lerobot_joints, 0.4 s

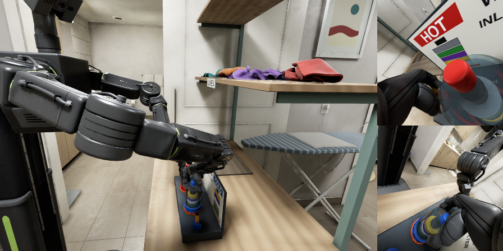R joints 77 45 -101 76 125 -65 -93, 503 -200 118, 0 -1 -100, -32 95 0, 53, tips 12 6 105, 21 71 106, 5 72 105, -8 34 56, -18 33 50. L joints 80 -1 -124 78 55 -78 135, 515 -3 54, 0 0 -100, -78 -62 0, 22, tips 13 -22 105, 20 -57 105, 5 -56 105, -8 -34 55, -18 -33 50. Torso joints 807. Base. Camera 366 -722 493, 21 94 -27, 98 -21 2
{"right_j1.pos": 76.7, "right_j2.pos": 44.9, "right_j3.pos": -100.8, "right_j4.pos": 75.7, "right_j5.pos": 125.4, "right_j6.pos": -64.5, "right_j7.pos": -92.9, "right_grip.pos": 66, "right_thumb_x.pos": 12.1, "right_thumb_y.pos": 6.3, "right_thumb_z.pos": 104.6, "right_index_x.pos": 20.6, "right_index_y.pos": 71.3, "right_index_z.pos": 105.7, "right_middle_x.pos": 5.5, "right_middle_y.pos": 72.2, "right_middle_z.pos": 105.1, "right_ring_x.pos": -8.3, "right_ring_y.pos": 33.7, "right_ring_z.pos": 55.5, "right_little_x.pos": -17.8, "right_little_y.pos": 33.0, "right_little_z.pos": 49.9, "left_j1.pos": 80.4, "left_j2.pos": -1.2, "left_j3.pos": -124.2, "left_j4.pos": 77.8, "left_j5.pos": 54.9, "left_j6.pos": -78.3, "left_j7.pos": 134.7, "left_grip.pos": 27, "left_thumb_x.pos": 13.4, "left_thumb_y.pos": -22.0, "left_thumb_z.pos": 104.5, "left_index_x.pos": 19.6, "left_index_y.pos": -56.5, "left_index_z.pos": 105.1, "left_middle_x.pos": 4.8, "left_middle_y.pos": -56.0, "left_middle_z.pos": 104.7, "left_ring_x.pos": -8.0, "left_ring_y.pos": -33.9, "left_ring_z.pos": 54.9, "left_little_x.pos": -17.5, "left_little_y.pos": -33.1, "left_little_z.pos": 49.6, "t1.pos": 807.4, "forward.pos": 0.0, "left.pos": 0.0, "turn_left.pos": 0.0}

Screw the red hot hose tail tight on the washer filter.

{"right_j1.pos": 86.0, "right_j2.pos": 55.1, "right_j3.pos": -116.7, "right_j4.pos": 97.4, "right_j5.pos": 104.7, "right_j6.pos": -27.0, "right_j7.pos": -33.2, "right_grip.pos": 44, "right_thumb_x.pos": 14.9, "right_thumb_y.pos": 33.1, "right_thumb_z.pos": 99.6, "right_index_x.pos": 19.3, "right_index_y.pos": 58.2, "right_index_z.pos": 104.2, "right_middle_x.pos": 5.3, "right_middle_y.pos": 57.3, "right_middle_z.pos": 102.0, "right_ring_x.pos": -8.3, "right_ring_y.pos": 33.7, "right_ring_z.pos": 51.4, "right_little_x.pos": -17.0, "right_little_y.pos": 34.0, "right_little_z.pos": 46.4, "left_j1.pos": 80.9, "left_j2.pos": 12.8, "left_j3.pos": -123.9, "left_j4.pos": 91.2, "left_j5.pos": 32.5, "left_j6.pos": -55.3, "left_j7.pos": 103.9, "left_grip.pos": 6, "left_thumb_x.pos": 14.4, "left_thumb_y.pos": -44.0, "left_thumb_z.pos": 96.5, "left_index_x.pos": 18.5, "left_index_y.pos": -44.2, "left_index_z.pos": 101.9, "left_middle_x.pos": 4.8, "left_middle_y.pos": -45.6, "left_middle_z.pos": 101.2, "left_ring_x.pos": -7.9, "left_ring_y.pos": -33.8, "left_ring_z.pos": 51.1, "left_little_x.pos": -17.6, "left_little_y.pos": -33.2, "left_little_z.pos": 46.5, "t1.pos": 808.7, "forward.pos": 0.0, "left.pos": -0.1, "turn_left.pos": 0.0}
